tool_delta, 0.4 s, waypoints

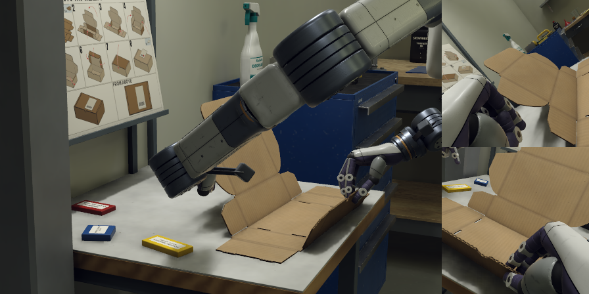R 278 425 1456, -38 87 -31, -91 -29 29, 0, tips 16 40 124, 21 53 126, 4 52 124, -12 50 123, -28 50 109. L -18 359 1290, 10 77 63, -12 64 -76, 0, tips 21 -44 80, 18 -48 125, 6 -43 74, -10 -41 66, -22 -39 59. Base. Camera 477, 0 22 98, 100 -1 0

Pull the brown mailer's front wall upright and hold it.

R500500500500500500501t502529486i498480491m500496498r501495497l500500500 L500500500501500500500t500501500i499500500m500500500l500500500 B500500500
